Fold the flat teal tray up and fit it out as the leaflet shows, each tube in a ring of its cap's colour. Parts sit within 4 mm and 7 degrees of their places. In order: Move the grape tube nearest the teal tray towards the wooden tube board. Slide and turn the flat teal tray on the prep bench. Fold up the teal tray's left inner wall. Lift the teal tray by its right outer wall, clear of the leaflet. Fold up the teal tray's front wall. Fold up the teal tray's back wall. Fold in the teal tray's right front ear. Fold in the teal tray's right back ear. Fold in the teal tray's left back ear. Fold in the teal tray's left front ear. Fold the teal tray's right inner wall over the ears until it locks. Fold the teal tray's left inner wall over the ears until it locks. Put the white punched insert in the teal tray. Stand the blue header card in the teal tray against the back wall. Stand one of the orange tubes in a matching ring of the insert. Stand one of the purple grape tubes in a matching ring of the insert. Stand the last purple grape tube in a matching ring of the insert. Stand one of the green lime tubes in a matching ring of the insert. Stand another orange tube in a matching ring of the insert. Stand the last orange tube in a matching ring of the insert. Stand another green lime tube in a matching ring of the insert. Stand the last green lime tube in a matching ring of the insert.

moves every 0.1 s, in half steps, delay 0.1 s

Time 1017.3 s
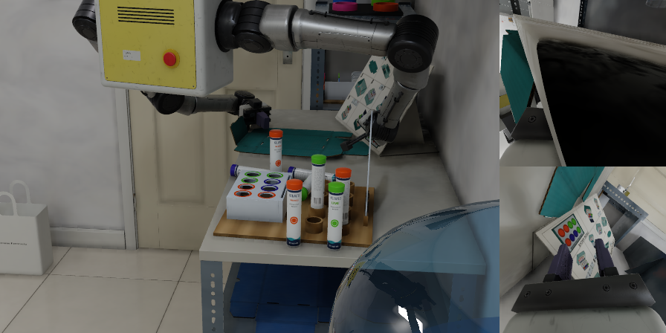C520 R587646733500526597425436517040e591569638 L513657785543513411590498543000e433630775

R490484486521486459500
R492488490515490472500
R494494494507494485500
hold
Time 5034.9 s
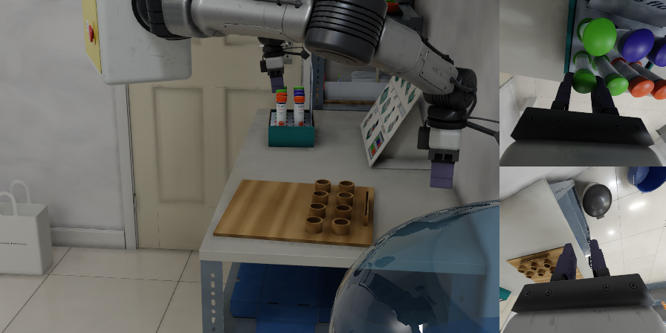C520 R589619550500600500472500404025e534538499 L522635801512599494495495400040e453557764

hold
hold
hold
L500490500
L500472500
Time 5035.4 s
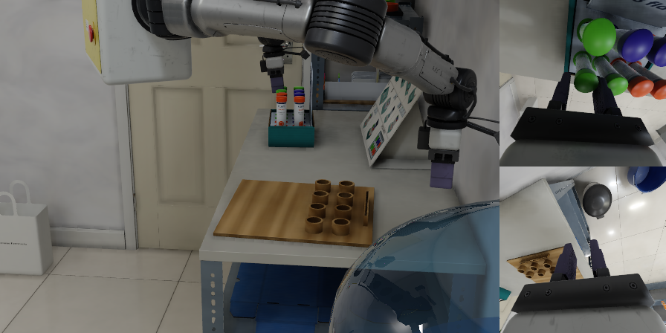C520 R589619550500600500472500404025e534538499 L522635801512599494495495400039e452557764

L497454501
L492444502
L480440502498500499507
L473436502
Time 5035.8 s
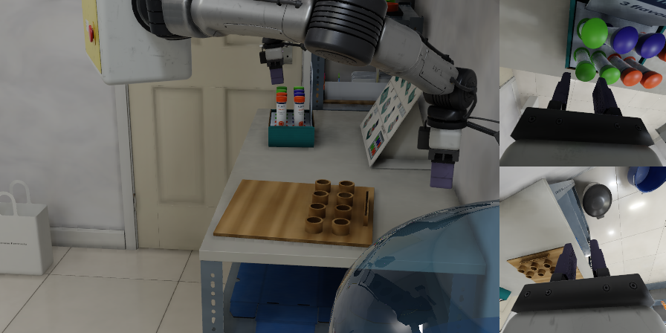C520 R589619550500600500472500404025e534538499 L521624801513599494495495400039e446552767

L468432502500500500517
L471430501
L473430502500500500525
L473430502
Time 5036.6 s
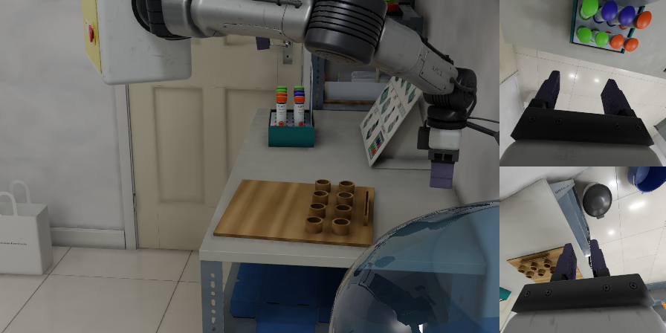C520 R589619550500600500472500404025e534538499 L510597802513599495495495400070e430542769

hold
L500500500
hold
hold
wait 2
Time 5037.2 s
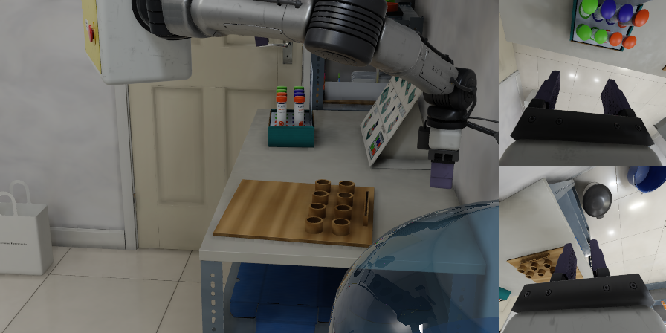C520 R589619550500600500472500404025e534538499 L509597802513599494495495400070e430542769

R500500500500500500540
R500500500500500500540
R500500500500500500540
R500500500500500500540
R500500500500500500539
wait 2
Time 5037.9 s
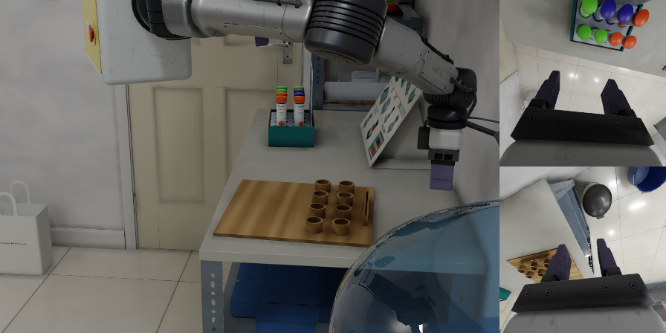C520 R589619550500600500472500404054e534538499 L509597802513599494495495400070e430542769

hold
hold
hold
hold
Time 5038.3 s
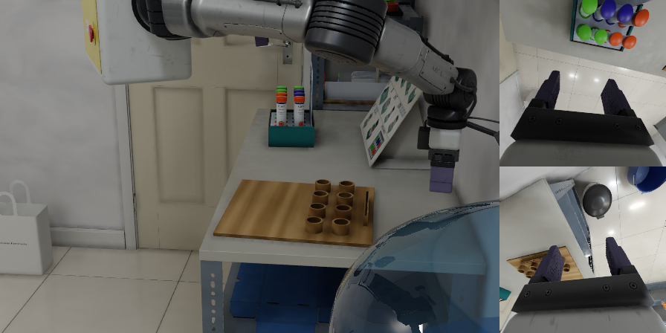C520 R589619550500600500472500404070e534538499 L509597802513599494495495400070e430542769

hold
hold
hold
hold
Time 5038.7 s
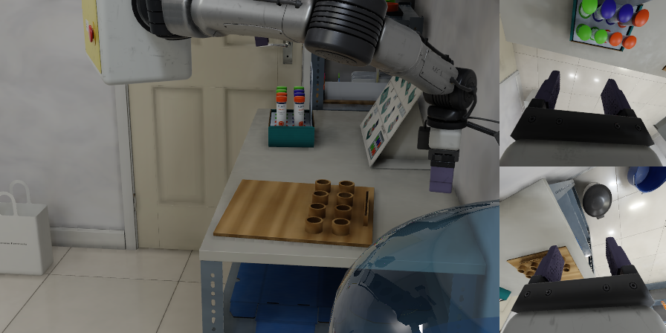C520 R589619550500600500472500404070e534538499 L509597802513599494495495400070e430542769

hold
hold
hold
hold
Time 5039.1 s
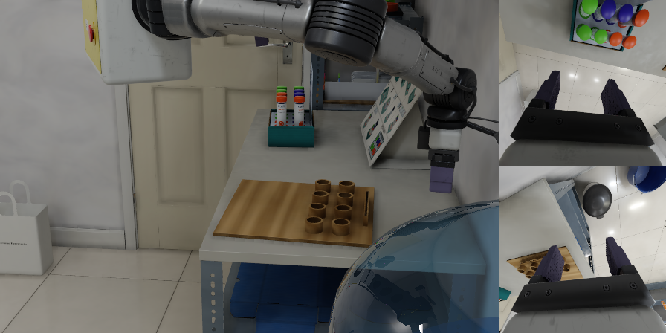C520 R589619550500600500472500404070e534538499 L509597802513599494495495400070e430542769

done
